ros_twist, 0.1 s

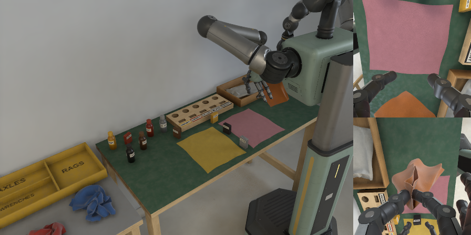R 354 -81 310, 8 2 -100, -99 -13 -8, 0, tips 0 -11 146, 23 78 145, 0 5 147, -23 77 145. L 331 115 203, 0 0 -100, 99 15 0, 46, tips 0 33 145, 23 -103 129, 0 -31 147, -23 -102 129. Base. Camera -824 1104 1083, 75 -34 -57, -45 -89 -6

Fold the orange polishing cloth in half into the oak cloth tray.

right_twist: {linear: {x: 0.001, y: -0.015, z: -0.003}, angular: {x: 0.00, y: 0.01, z: -0.20}}
right_gripper: {position: 0.000}
right_thumb: {thumb_x: 0.000, thumb_y: 0.000, thumb_z: 0.000}
right_index: {index_x: 0.000, index_y: 0.000, index_z: 0.000}
right_middle: {middle_x: 0.000, middle_y: 0.000, middle_z: 0.000}
right_ring: {ring_x: 0.000, ring_y: 0.000, ring_z: 0.000}
left_twist: {linear: {x: 0.006, y: -0.014, z: 0.002}, angular: {x: -0.11, y: -0.03, z: 0.00}}
left_gripper: {position: 0.056}
left_thumb: {thumb_x: 0.000, thumb_y: 0.000, thumb_z: 0.000}
left_index: {index_x: 0.000, index_y: 0.000, index_z: 0.000}
left_middle: {middle_x: 0.000, middle_y: 0.000, middle_z: 0.000}
left_ring: {ring_x: 0.000, ring_y: 0.000, ring_z: 0.000}
cmd_vel: {linear: {x: 0.000, y: 0.000}, angular: {z: 0.00}}
